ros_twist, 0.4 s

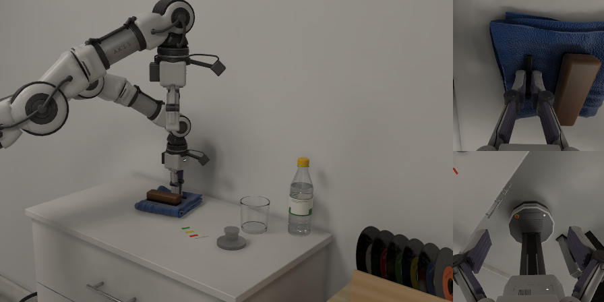R 633 8 385, 0 0 -100, 0 -100 0, 96. L 634 551 35, -1 0 -100, -48 -88 0, 7. Camera 655 -1179 672, 7 96 -28, 100 -7 2

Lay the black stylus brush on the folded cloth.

right_twist: {linear: {x: 0.000, y: 0.000, z: 0.000}, angular: {x: 0.00, y: 0.00, z: 0.00}}
right_gripper: {position: 0.096}
left_twist: {linear: {x: -0.002, y: -0.002, z: -0.001}, angular: {x: 0.00, y: 0.00, z: 0.00}}
left_gripper: {position: 0.019}
